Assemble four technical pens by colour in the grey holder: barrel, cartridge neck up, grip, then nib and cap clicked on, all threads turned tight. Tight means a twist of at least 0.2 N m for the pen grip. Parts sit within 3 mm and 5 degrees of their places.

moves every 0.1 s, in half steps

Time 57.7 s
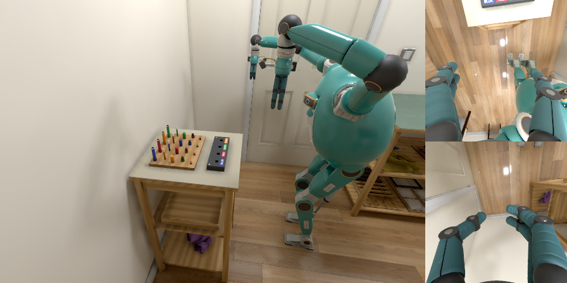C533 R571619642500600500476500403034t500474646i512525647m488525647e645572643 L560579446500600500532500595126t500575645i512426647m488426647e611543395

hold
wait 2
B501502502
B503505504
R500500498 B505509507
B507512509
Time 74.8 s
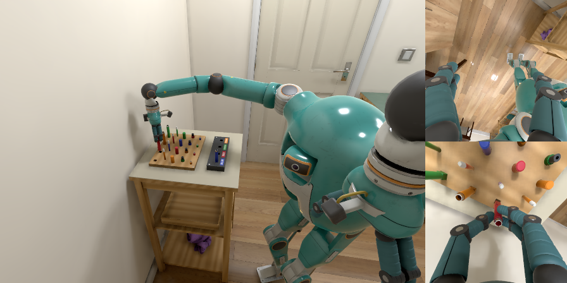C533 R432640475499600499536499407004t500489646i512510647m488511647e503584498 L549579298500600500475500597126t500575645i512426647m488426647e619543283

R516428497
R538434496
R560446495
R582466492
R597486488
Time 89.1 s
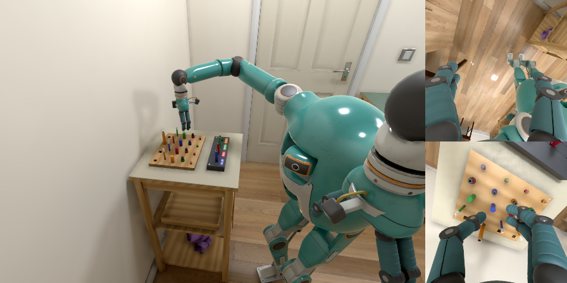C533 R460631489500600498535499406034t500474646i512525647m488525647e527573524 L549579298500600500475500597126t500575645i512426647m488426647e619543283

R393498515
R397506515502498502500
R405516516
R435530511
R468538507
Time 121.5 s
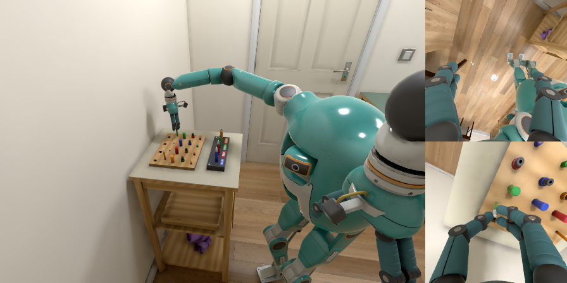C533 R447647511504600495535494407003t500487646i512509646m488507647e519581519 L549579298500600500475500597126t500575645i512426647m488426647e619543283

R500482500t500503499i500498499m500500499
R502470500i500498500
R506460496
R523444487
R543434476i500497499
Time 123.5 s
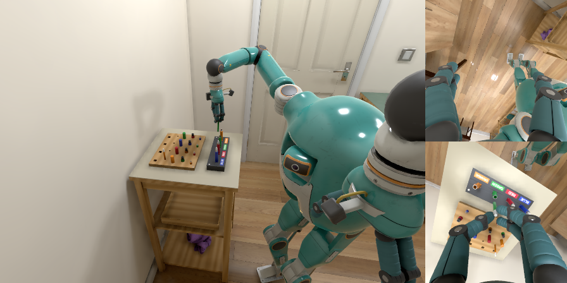C533 R504620481504600495535494407002t500489645i512508647m488507646e556561535 L549579298500600500475500597126t500575645i512426647m488426647e619543283

hold
hold
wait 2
R502508500
R506516500
R510520500
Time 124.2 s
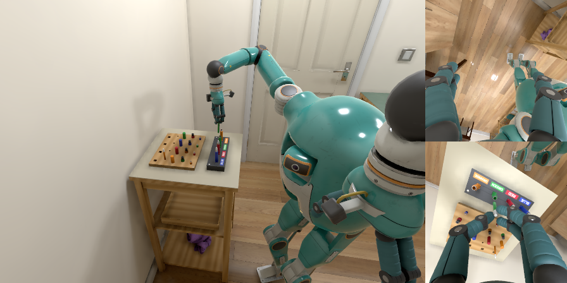C533 R505622481504600495535494407002t500489645i512508647m488507646e556561535 L549579298500600500475500597126t500575645i512426647m488426647e619543283

R510522500
R508524500
R504524500
R502516500
hold
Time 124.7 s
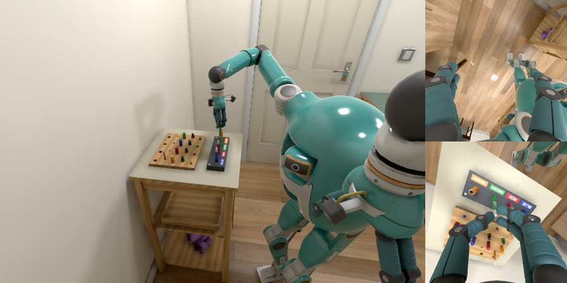C533 R506627481504600495535494407002t500489645i512508647m488507646e557561535 L549579298500600500475500597126t500575645i512426647m488426647e619543283

hold
hold
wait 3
R500514500
R500530500
R500544500
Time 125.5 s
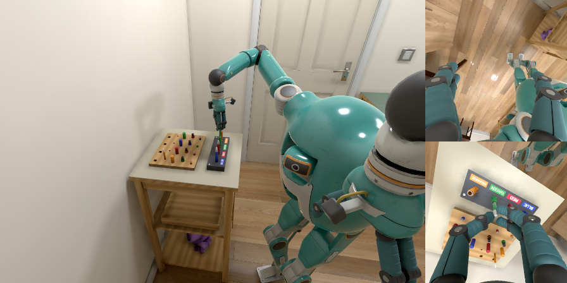C533 R506631481504600495535494407002t500489645i512508647m488507646e557561535 L549579298500600500475500597126t500575645i512426647m488426647e619543283

R500550498
R500548500
R500542500
R500524500
R500510500
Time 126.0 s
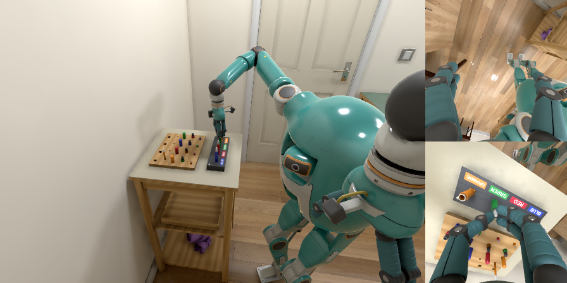C533 R506641480504600495535494407002t500489645i512508646m488507646e554563535 L549579298500600500475500597126t500575645i512426647m488426647e619543283

hold
hold
hold
hold
hold
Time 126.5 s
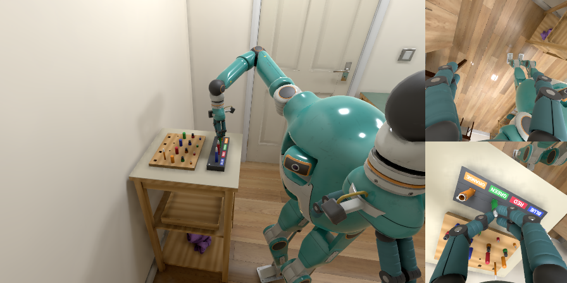C533 R506641480504600495535494407002t500489645i512508646m488507646e554563535 L549579298500600500475500597126t500575645i512426647m488426647e619543283

Rt500501500i500499499
Rt500501500i500499500
Rt500498500i500502500m500502500
Rt500497500i500503500m500503500
Rt500495500i500504500m500505500
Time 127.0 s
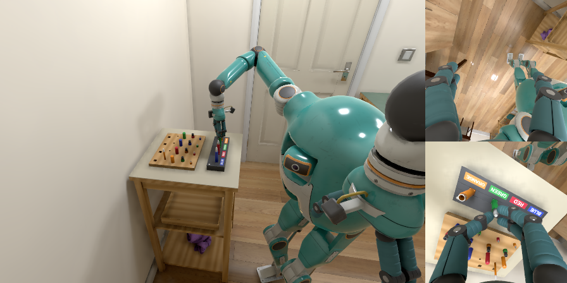C533 R506641480504600495535494407006t500487645i512510646m488509646e554563535 L549579298500600500475500597126t500575645i512426647m488426647e619543283

Rt500491500i500510500m500509500
Rt500488500i500514500m500512501
Rt500492500i500511500m500511501
R500500500i500506500
hold
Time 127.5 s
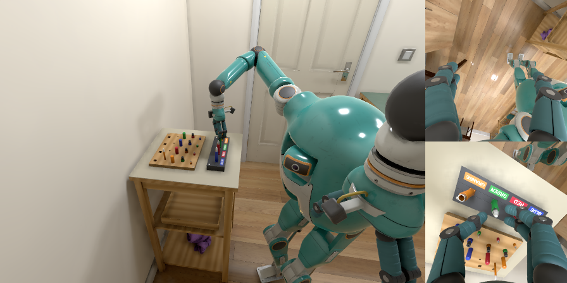C533 R506641480504600495535494407030t500476645i512523646m488523646e554563535 L549579298500600500475500597126t500575645i512426647m488426647e619543283

hold
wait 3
R500492500
R500478500
R490466498
R472458491
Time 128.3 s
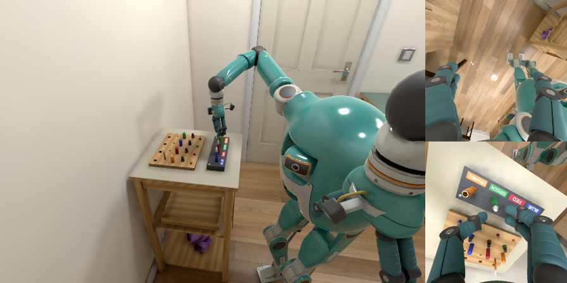C533 R505636480504600495535494407030t500476645i512523646m488523646e555562535 L549579298500600500475500597126t500575645i512426647m488426647e619543283

R447464482
R421478474
R407494470e413526470
R403502470
R401502469
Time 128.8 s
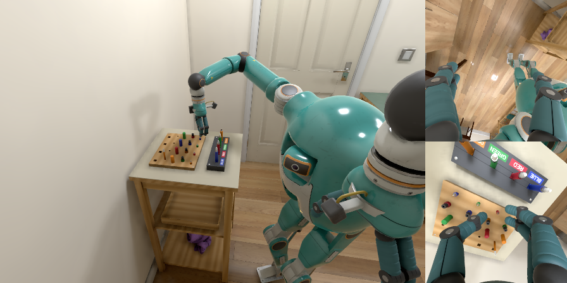C533 R483632473505600495535494407030t500476645i512523646m488523646e536568529 L549579298500600500475500597126t500575645i512426647m488426647e619543283

R403506470
R403504470
R403504470
R403504470
R403506470
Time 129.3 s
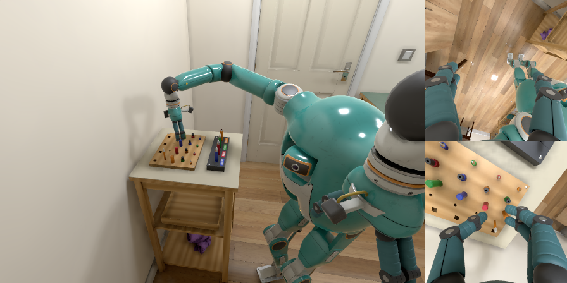C533 R456633465505600495535493407030t500476645i512523646m488523646e516575514 L549579298500600500475500597126t500575645i512426647m488426647e619543283

R405512470
R411522472502500502500
R433530479
R462538490
R486532499
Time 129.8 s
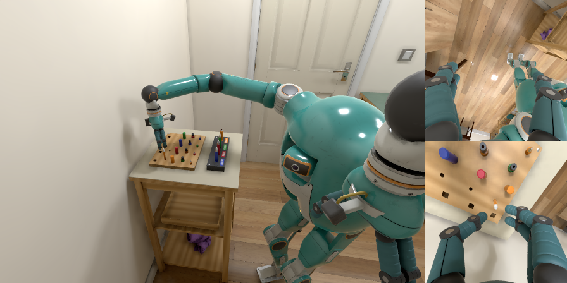C533 R439640459505600495535494407030t500476645i512523646m488523646e503582497 L549579298500600500475500597126t500575645i512426647m488426647e619543283

R496518502
hold
hold
hold
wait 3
R500508500t500504500i500496500m500495500
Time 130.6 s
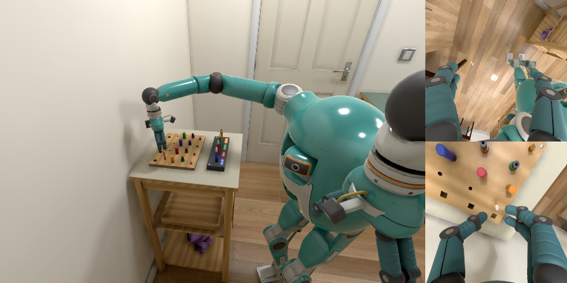C533 R439641460504600495535494407030t500476645i512523646m488523646e503583497 L549579298500600500475500597126t500575645i512426647m488426647e619543283

R500516500500500502500
R502524500t500504500i500496500
R502526500t500504500i500496500m500495500
R500520500t500504500i500496500m500495500
R500510500t500504500i500496500m500495500
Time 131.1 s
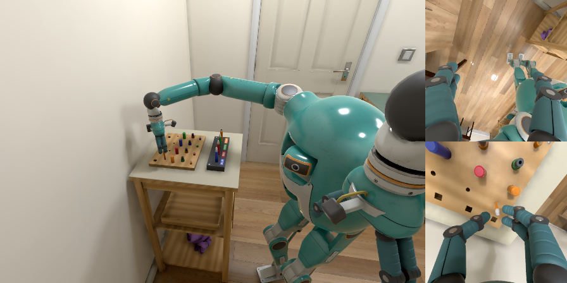C533 R439647460503600495535494407018t500482645i512518646m488516647e503585497 L549579298500600500475500597126t500575645i512426647m488426647e619543283

Rt500504500i500496500m500495500
Rt500504500i500496500m500495500
R500500500t500504500i500496500m500495500
Rt500504500i500496500m500495500
Rt500504500i500496500m500495500
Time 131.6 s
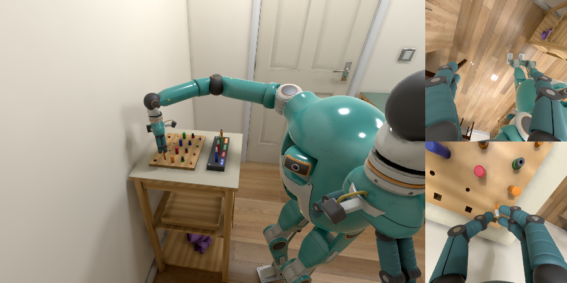C533 R439647460503600495535494407006t500488645i512512646m488509647e503585498 L549579298500600500475500597126t500575645i512426647m488426647e619543283

Rt500504500i500496500m500495500
Rt500504500i500496500m500496500
Rt500499500i500499500m500499500
R500492500t500501499i500499499m500499499
R500482500
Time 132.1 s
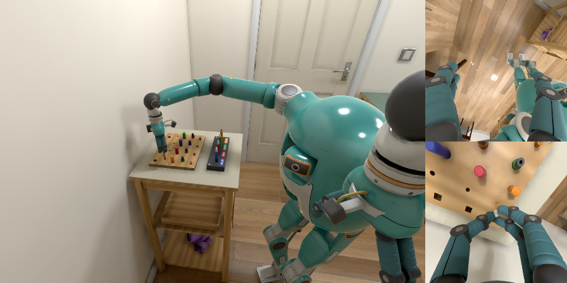C533 R439647460503600495535494407001t500490645i512510647m488505647e503585498 L549579298500600500475500597126t500575645i512426647m488426647e619543283

R502470500t500503499i500497499m500498499
R508464504
R529456517e521468531
R555448531
R574450539
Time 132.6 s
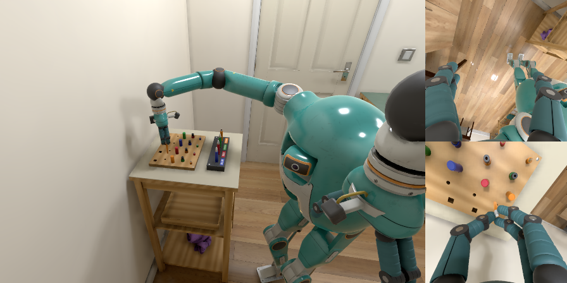C533 R445636463503600495535495407000t500491645i512510647m488503646e508578504 L549579298500600500475500597126t500575645i512426647m488426647e619542283

R586464546
R588468548
R590468548
R590466548
R592466550
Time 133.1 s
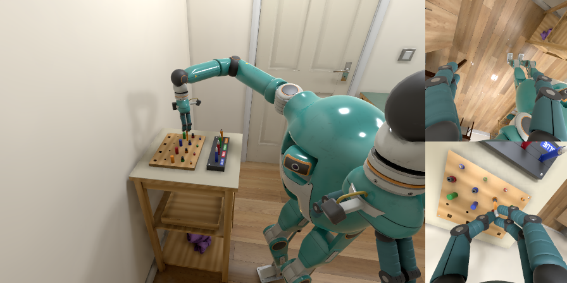C533 R469627476502600496535495407000t500491645i512510647m488503646e527570523 L549579298500600500475500597126t500575645i512426647m488426647e619542283

R590468548
R590468548500500496500
R590466548
R590468548
R586476546
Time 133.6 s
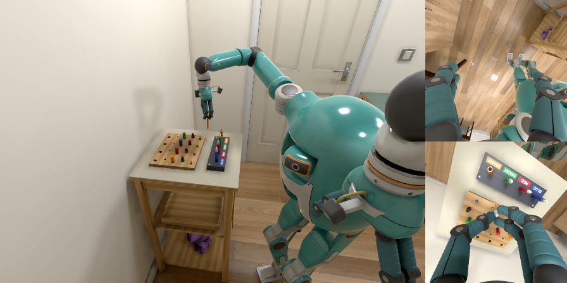C533 R494618489504600496535495407000t500491645i512510647m488503646e552562534 L549579298500600500475500597126t500575645i512426647m488426647e619542283

R580484544e595488518
R555502531
R527520515
R508520506
hold
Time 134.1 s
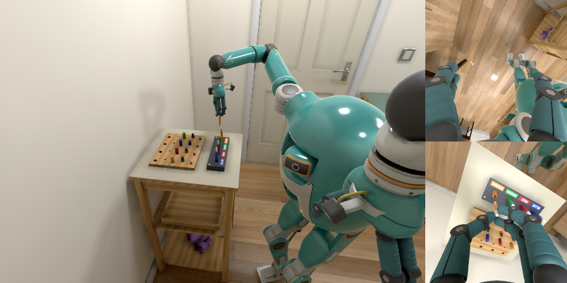C533 R506619495504600496535495407000t500491645i512510647m488503646e568560537 L549579298500600500475500597126t500575645i512426647m488426647e619543283

R500500500
hold
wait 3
R504510500
R508518500
R510522500
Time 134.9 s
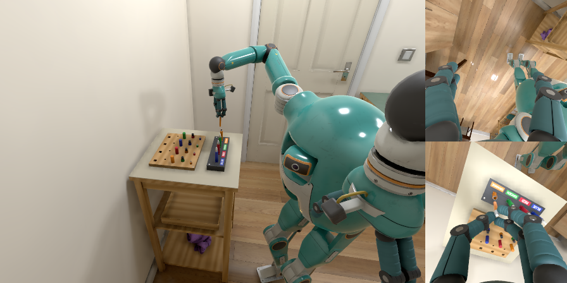C533 R507621495504600496535495407000t500491645i512510647m488503646e568560537 L549579298500600500475500597126t500575645i512426647m488426647e619543283

R510524500
R506524500
R504522502
R502516500
hold
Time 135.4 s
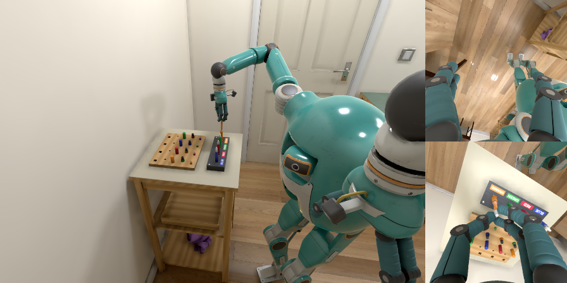C533 R509627495504600496535494407000t500491645i512510647m488503646e569560536 L549579298500600500475500597126t500575645i512426647m488426647e619543283

hold
hold
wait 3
R498514502
R498528502
R500544502
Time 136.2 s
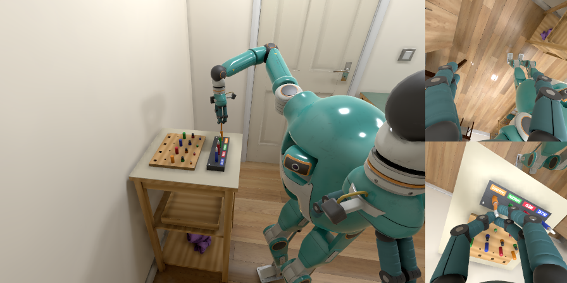C533 R508631496504600496535494407000t500491645i512510647m488503646e569560536 L549579298500600500475500597126t500575645i512426647m488426647e619543283

R500550502
R500550500
R502542500
R502524500
R500508500
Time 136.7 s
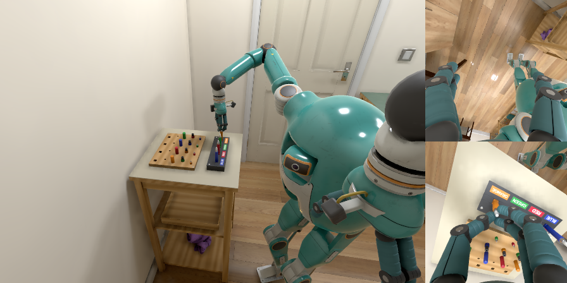C533 R508641496504600496535494407000t500491645i512510647m488503646e566560536 L549579298500600500475500597126t500575645i512426647m488426647e619543283

hold
hold
R500502500
hold
R500502500
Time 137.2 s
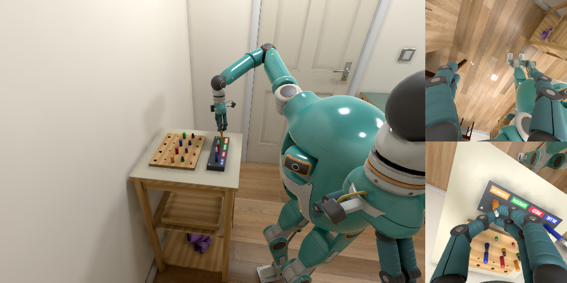C533 R508641496504600496535494407000t500491645i512510647m488503646e566560536 L549579298500600500475500597126t500575645i512426647m488426647e619543283

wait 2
Rt500501500i500498499
Rt500499500i500499500
Rt500498500i500502500m500502500
Rt500497500i500503500m500503500
R500502500t500496500i500505500m500505500
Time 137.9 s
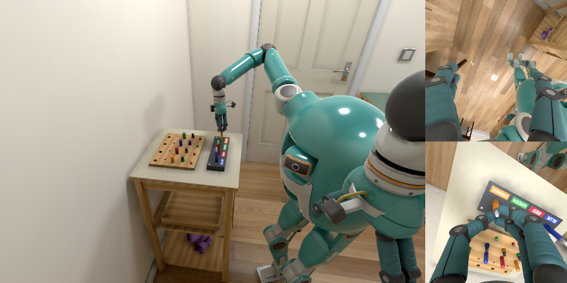C533 R508641496504600496535494407002t500489645i512511647m488504646e566560536 L549579298500600500475500597126t500575645i512426647m488426647e619543283

R500502500t500491500i500509500m500512500
Rt500485500i500515500m500519501
Rt500488500i500511500m500517501
hold
hold
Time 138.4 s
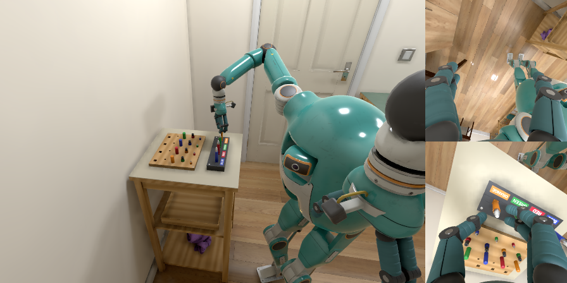C533 R508642496504600496535494407032t500475645i512525647m488523646e566560536 L549579298500600500475500597126t500575645i512426647m488426647e619543283

hold
Rm500501500
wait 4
R500492500
R500478500
R490470498500488500500
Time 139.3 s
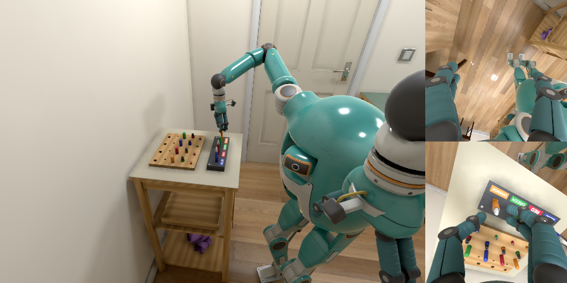C533 R508638496504600496536494407034t500474645i512526647m488525647e566560536 L549579298500600500475500597126t500575645i512426647m488426647e619543283

R474474495500468500500
R458486494500440500500
R448498492500414500500
R444506491498400500500
R446512492500396500500
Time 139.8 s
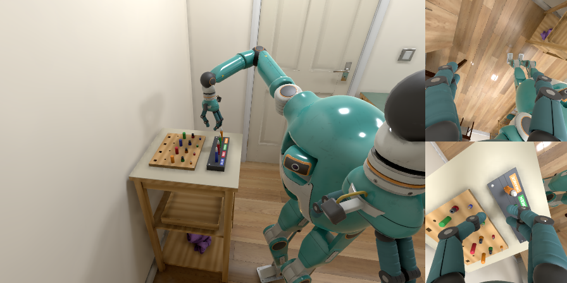C533 R496636494506600499587494452034t500474645i512526647m488525647e555563535 L549579298500600500475500597126t500575645i512426647m488426647e619543283

R446514492500394502500
R448514492500394502500
R448512492500394502500
R446514492500394502500
R448516492500396502500e459512482
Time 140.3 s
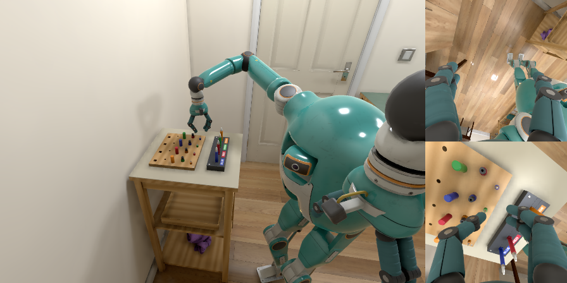C533 R482640492503600504589496546034t500474645i512526647m488525647e541568532 L549579298500600500475500597126t500575645i512426647m488426647e619543283

R450518492500396502500
R450520492500394502500
R456528492502394502500
R464534494502414502500
R478538497500448502500
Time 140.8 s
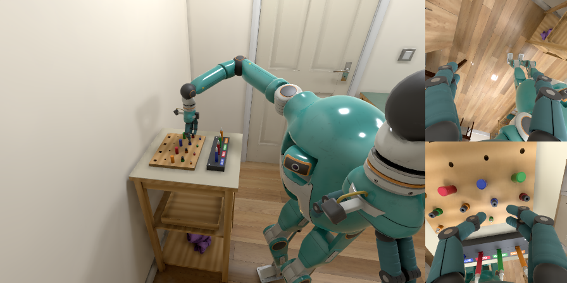C533 R470647490498600505523496597034t500474645i512526647m488525647e532572528 L549579298500600500475500597126t500575645i512426647m488426647e619543283

R490532500500476500500
R496516500500492500500
R500506500
hold
hold
hold
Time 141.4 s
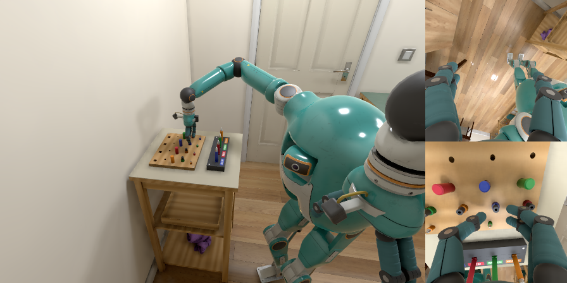C533 R469651490497600505516496599034t500474645i512526647m488525647e531573527 L549579298500600500475500597126t500575645i512426647m488426647e619543283

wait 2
R500506498t500504500i500495500m500495500
R502514498502500500500
R502522498i500495500m500495500
R502524498t500504501i500495500m500495500
R502518500t500504501i500495500m500495500
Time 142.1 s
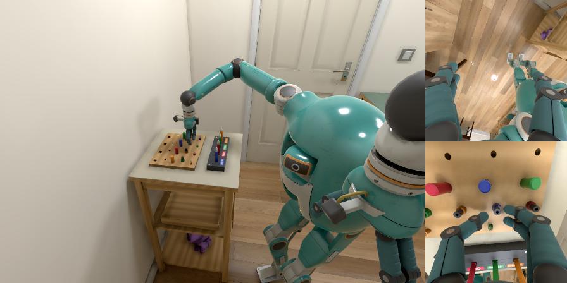C533 R470655489497600506516495599025t500478645i512520647m488520647e530575527 L549579298500600500475500597126t500575645i512426647m488426647e619543283

R500510500t500504500i500495500m500495500
Rt500505500i500495500m500495500
Rt500506500i500495500m500495500
Ri500495500m500495500
Rt500505500i500495500m500495500
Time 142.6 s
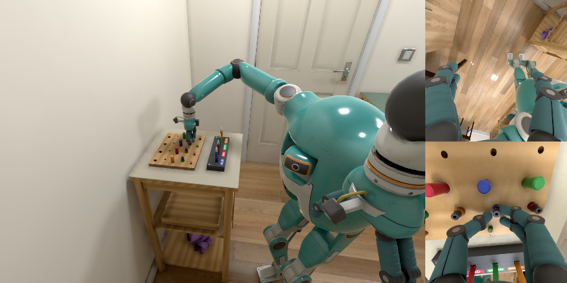C533 R470656489497600506516495599010t500486646i512513647m488513647e530575527 L549579298500600500475500597126t500575645i512426647m488426647e619543283

Rt500505500i500495500m500495500
Rt500506500i500499500m500495500
Rt500500499m500495500
R500498500t500502499i500496499m500499500
R500492500t500502499i500494498m500500499
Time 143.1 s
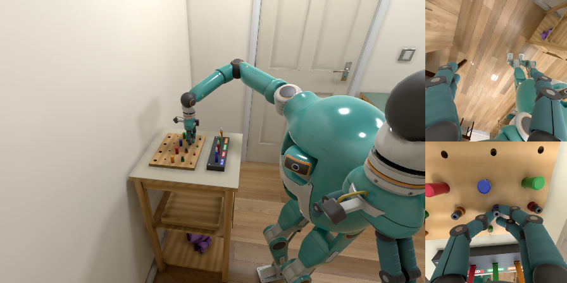C533 R470656489497600506516495599004t500488646i512512648m488506647e530575527 L549579298500600500475500597126t500575645i512426647m488426647e619543283

R500482500
R502468498500494500500t500503499
R504456496500480500500
R515446485500446500500
R525440471498410500500
